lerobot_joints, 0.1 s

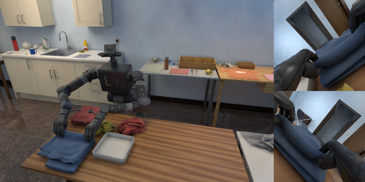R joints 77 32 -71 83 29 -40 47, 717 -103 58, 44 15 -88, 84 29 47, 3, tips 20 42 122, 20 62 126, 4 59 125, -13 55 122, -28 57 109. L joints 77 29 -73 87 14 -57 66, 706 94 58, 47 -4 -88, -88 9 -47, 7, tips 14 -40 123, 21 -62 126, 4 -62 126, -13 -57 122, -27 -57 109. Torso joints 182. Base. Camera 1498 709 843, -86 -29 -42, -32 95 -2
{"right_j1.pos": 76.9, "right_j2.pos": 32.5, "right_j3.pos": -70.9, "right_j4.pos": 83.0, "right_j5.pos": 28.8, "right_j6.pos": -39.6, "right_j7.pos": 46.9, "right_grip.pos": 4, "right_thumb_x.pos": 19.9, "right_thumb_y.pos": 42.0, "right_thumb_z.pos": 122.1, "right_index_x.pos": 20.4, "right_index_y.pos": 62.0, "right_index_z.pos": 125.6, "right_middle_x.pos": 3.8, "right_middle_y.pos": 59.0, "right_middle_z.pos": 125.0, "right_ring_x.pos": -13.0, "right_ring_y.pos": 55.1, "right_ring_z.pos": 122.2, "right_little_x.pos": -27.5, "right_little_y.pos": 56.6, "right_little_z.pos": 109.2, "left_j1.pos": 77.3, "left_j2.pos": 28.6, "left_j3.pos": -73.4, "left_j4.pos": 87.4, "left_j5.pos": 14.2, "left_j6.pos": -56.6, "left_j7.pos": 65.6, "left_grip.pos": 7, "left_thumb_x.pos": 14.3, "left_thumb_y.pos": -40.3, "left_thumb_z.pos": 122.8, "left_index_x.pos": 21.1, "left_index_y.pos": -62.2, "left_index_z.pos": 125.9, "left_middle_x.pos": 4.0, "left_middle_y.pos": -61.6, "left_middle_z.pos": 125.7, "left_ring_x.pos": -12.9, "left_ring_y.pos": -56.7, "left_ring_z.pos": 122.0, "left_little_x.pos": -27.4, "left_little_y.pos": -56.8, "left_little_z.pos": 109.5, "t1.pos": 181.9, "forward.pos": 0.0, "left.pos": 0.0, "turn_left.pos": 0.0}

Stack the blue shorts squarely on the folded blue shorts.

{"right_j1.pos": 77.6, "right_j2.pos": 32.5, "right_j3.pos": -71.4, "right_j4.pos": 83.2, "right_j5.pos": 30.1, "right_j6.pos": -40.6, "right_j7.pos": 46.2, "right_grip.pos": 12, "right_thumb_x.pos": 14.8, "right_thumb_y.pos": 32.4, "right_thumb_z.pos": 123.7, "right_index_x.pos": 21.4, "right_index_y.pos": 62.0, "right_index_z.pos": 125.1, "right_middle_x.pos": 3.9, "right_middle_y.pos": 62.6, "right_middle_z.pos": 125.0, "right_ring_x.pos": -12.0, "right_ring_y.pos": 63.1, "right_ring_z.pos": 121.2, "right_little_x.pos": -27.5, "right_little_y.pos": 63.7, "right_little_z.pos": 109.2, "left_j1.pos": 78.3, "left_j2.pos": 28.8, "left_j3.pos": -74.3, "left_j4.pos": 87.5, "left_j5.pos": 15.9, "left_j6.pos": -56.9, "left_j7.pos": 65.7, "left_grip.pos": 12, "left_thumb_x.pos": 15.3, "left_thumb_y.pos": -32.7, "left_thumb_z.pos": 124.3, "left_index_x.pos": 20.7, "left_index_y.pos": -62.3, "left_index_z.pos": 124.9, "left_middle_x.pos": 3.9, "left_middle_y.pos": -62.6, "left_middle_z.pos": 124.6, "left_ring_x.pos": -12.9, "left_ring_y.pos": -63.7, "left_ring_z.pos": 122.0, "left_little_x.pos": -27.9, "left_little_y.pos": -64.5, "left_little_z.pos": 109.5, "t1.pos": 182.8, "forward.pos": 0.0, "left.pos": -0.1, "turn_left.pos": 0.0}
